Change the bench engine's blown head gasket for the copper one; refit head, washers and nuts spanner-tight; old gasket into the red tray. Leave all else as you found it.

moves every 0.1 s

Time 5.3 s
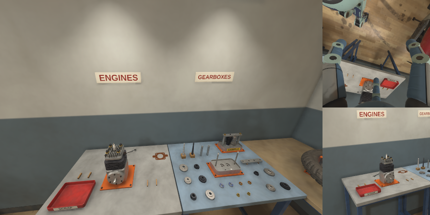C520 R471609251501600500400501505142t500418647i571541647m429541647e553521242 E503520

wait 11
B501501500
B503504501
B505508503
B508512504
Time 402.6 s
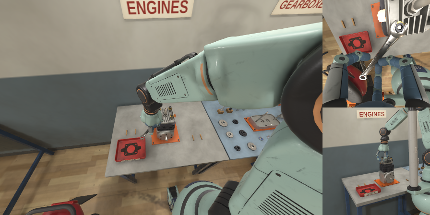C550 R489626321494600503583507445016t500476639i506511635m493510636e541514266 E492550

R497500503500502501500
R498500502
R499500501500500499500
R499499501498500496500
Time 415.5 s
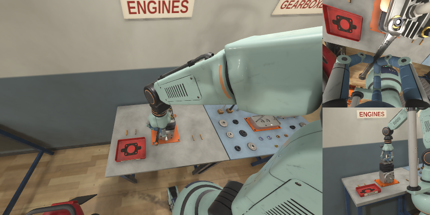C550 R500625316500600498599499487007t500484635i506507635m494507635e545513262 E492550

R501496493
R501494494
R500492496
R500490497
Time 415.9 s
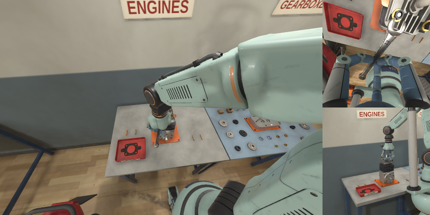C550 R500622313501600499599499487007t500484635i506507635m494507635e547512259 E492550

R500488498
R500482500
R501478504
R501478517
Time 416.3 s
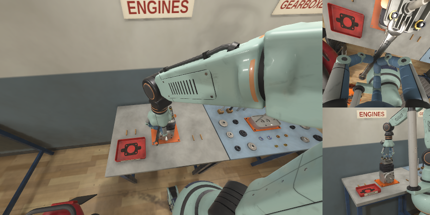C550 R500615313500600499599499487007t500484635i506507635m494507635e550511256 E492550

R501480531500498500500
R502488544500490499500
R503496553500481499500
R503500556500476499500
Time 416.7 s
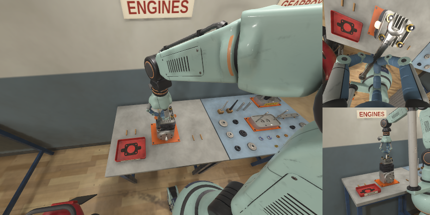C550 R501610331501600498600499502007t500484635i506507635m494507635e545513265 E492550

R503500557501473500500
R503500556501473500500
R503501557501472500500
R503501557501473499500
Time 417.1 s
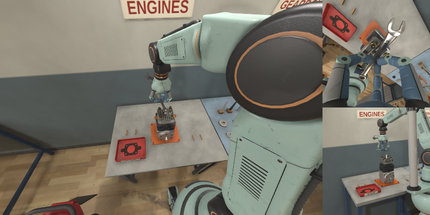C550 R502609355501600498591500541007t500484635i506507635m494507635e538520282 E492550

R503501557501472499500
R502500556500472500500
R502500557500472500500
R502501557501473500500
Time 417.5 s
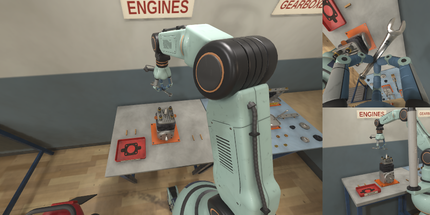C550 R503609380502600498567500574007t500484635i506507635m494507635e533534301 E492550

R503503555501473500500
R502515548501473500500
R502530538501473500500
R501544523501472500500
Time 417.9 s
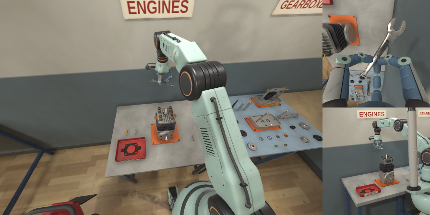C550 R504616401502600499532501595007t500484635i506507635m494507635e530554319 E492550

R500552508500472500500
R500555500500473500500
R500555499501473500500
R500555500500473500500
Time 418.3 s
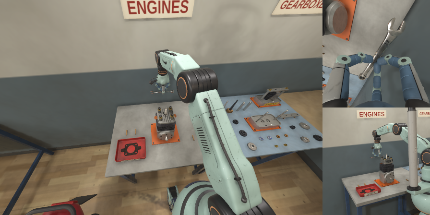C550 R504640403502600500491501600007t500484635i506507635m494507635e529560322 E492550

R499556500500472500500
R500553500500473500500
R500549500500475501500
R500545500500482501500
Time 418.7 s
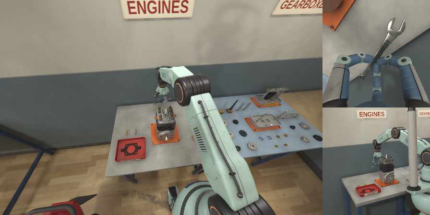C550 R504663403502600499453501588007t500484635i506507635m494507635e528569326 E492550

R500539500500491500500
R500534499500496500500
R500530499
R500523500
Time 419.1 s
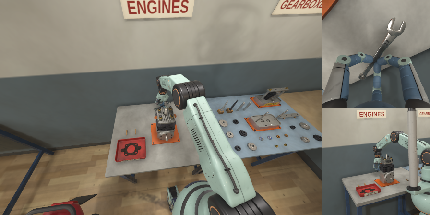C550 R504677403501600499445501583007t500484635i506507635m494507635e527578329 E492550

R500518500
R500514500
R500512500
R500510500
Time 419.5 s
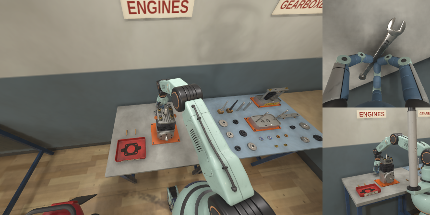C550 R504685403501600500445501584007t500484635i506507635m494507635e527582330 E492550

R500509500
R500506500
R500505500
hold
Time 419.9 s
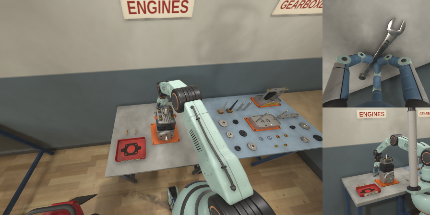C550 R504689403501600500445501584007t500484635i506507635m494507635e527584331 E492550

hold
R500502500
Rt500505496i498496495m502496495
Rt500499497i506500497m494501497
Rt500494499i512504498m488504498
